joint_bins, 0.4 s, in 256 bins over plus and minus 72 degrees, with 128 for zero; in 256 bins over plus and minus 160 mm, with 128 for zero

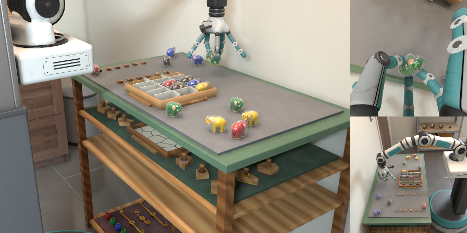R joints -8 62 54 0 64 -48, 766 105 98, 0 0 -100, 56 83 0, 31, tips 0 -24 147, 104 -34 137, 13 19 147, -14 19 147, -105 -34 136. Torso joints 679. Base. Camera -309 -1164 522, 53 76 -38, 82 -57 0

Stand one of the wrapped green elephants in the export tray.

128 127 128 128 129 128 25 128 128 128 127 128 129 128 128 128 128 128 128 128 128 128 128 128 128 128
